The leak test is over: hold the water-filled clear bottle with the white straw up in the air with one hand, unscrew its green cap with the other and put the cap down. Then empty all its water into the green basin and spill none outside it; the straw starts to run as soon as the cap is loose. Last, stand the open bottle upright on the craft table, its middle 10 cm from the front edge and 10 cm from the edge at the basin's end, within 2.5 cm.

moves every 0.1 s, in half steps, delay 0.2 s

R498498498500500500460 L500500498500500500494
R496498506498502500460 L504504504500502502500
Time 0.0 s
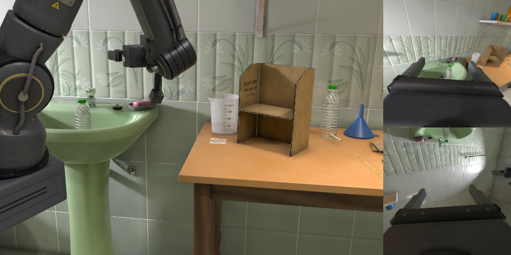C516 R469529504455507589411499455110e472458420 L335515556559507581581500441110e327447470

R492496518494504498460 L510514514498506502500
R482494540488506498500 L524530530494512506500
R472492562482510496460 L536548548492518510500
R461490576476514494461 L546562558490524512500
R457492580474516494500 L548568564490524512500
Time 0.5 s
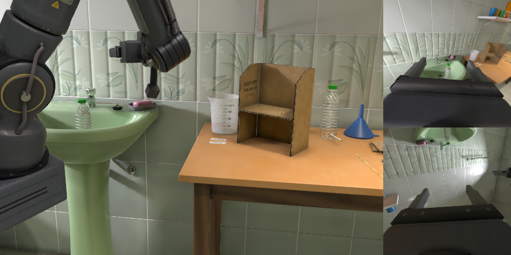C516 R466529510458513590409498458087e470456419 L339519561563511577577501436104e323448474

R453496580474516494500 L550568564490524512500
R451500580472516494500 L553568566490524512500
R449502578472516494500 L551568566490522512500
R447504576472516496500 L550566564492520512500
R443506574474514496500 L550566564492518512500
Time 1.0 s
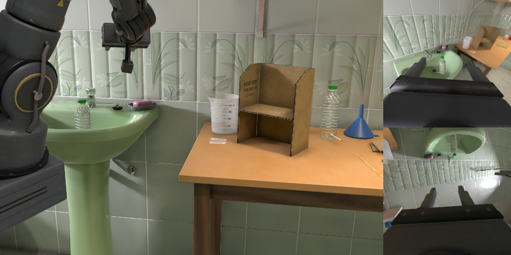C516 R455528531472536589404495471055e464454421 L352537578576524560561502421104e310457496

R441508570474514494500 L550566564492516510500
R439512568474514494500 L548564564494514508500
R439514566474516494500 L547566566494512506500
R438518564474516494500 L549566568496510506500
R436518560476514494500 L549564566498506504500
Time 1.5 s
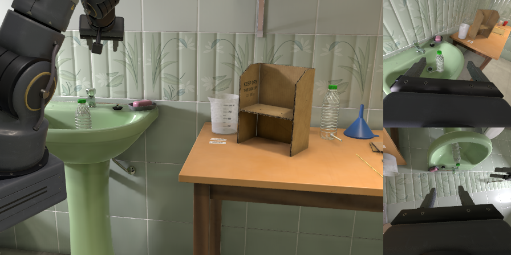C516 R439530550485557581401494486055e465455435 L365554596582535545548501412104e308471519

R434520555476514494500 L548564562498504502500
R434524553476514496500 L550566560498504502500
R432526553476514496500 L554572556
R432528551478514494500 L556574552500502502500
R434526545480512494500 L554570542
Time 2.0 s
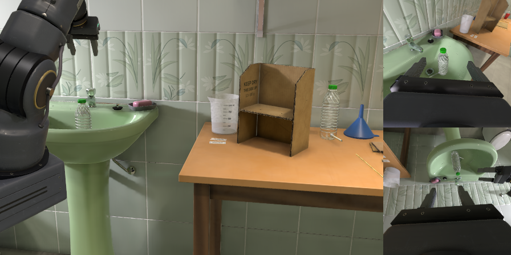C516 R422536566498574567400497500055e459462460 L378572613584538539542500409104e314489538

R440524540482510496500 L546566532
R456518528486508498500 L538552520
R472512516492506498500 L524532512
R486504506 L514514504
R494500502498500500500
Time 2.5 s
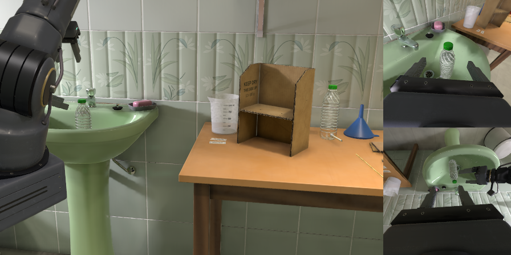C516 R408542576506584554400502509055e445473480 L389588623584539538542500409104e322508549

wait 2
L500498498
hold
R502498496
R502496494 L500496496
hold
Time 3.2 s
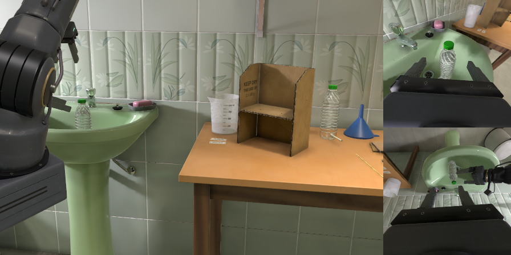C516 R406543577507585552400502510055e443475482 L390591624584539539542500409104e323510550

hold
hold
L512508500500502500500
L522522504498502500500
L536538508498502500500
L544548512498502498497
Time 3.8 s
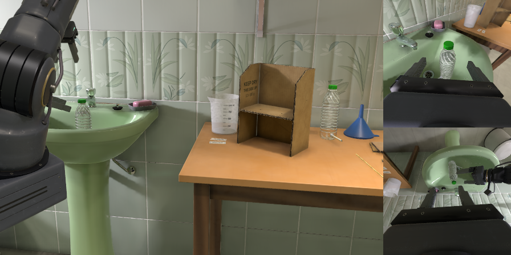C516 R406543577507585552400502510055e443474482 L391591624584539538542500409104e324511550

L550552514498504498500
L550550516498504498500
L546542514498502500500
L540534512
L528520508500500500497
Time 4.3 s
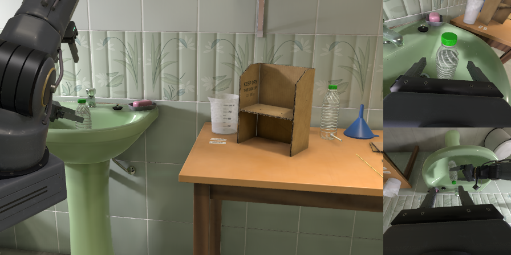C516 R406543577507585552400502510055e443474482 L402603628586539535539497408104e333525554

L518510504
L508504500500500500497
L502498500
L500498498500498500497
hold
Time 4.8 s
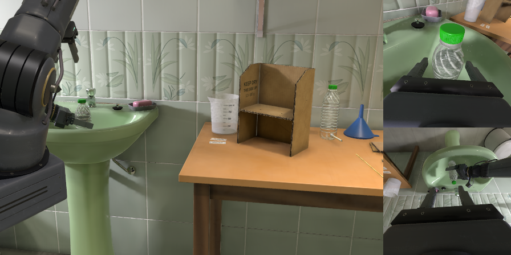C516 R406543577507585552400502510055e443474482 L409609630586539534538496408095e340534554

L500498496500500500497
hold
L500498496500500500497
hold
L500496498500500500497
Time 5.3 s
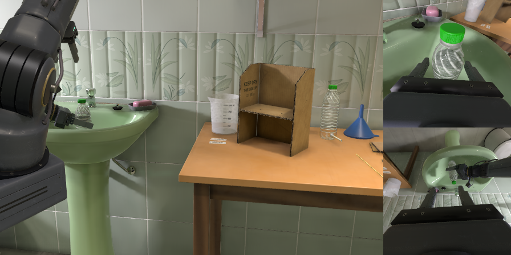C516 R406543577507585552400502510055e443474482 L409609630586539534538496408089e340534554

hold
L502496498500500500497
hold
L500498498502500500497
hold
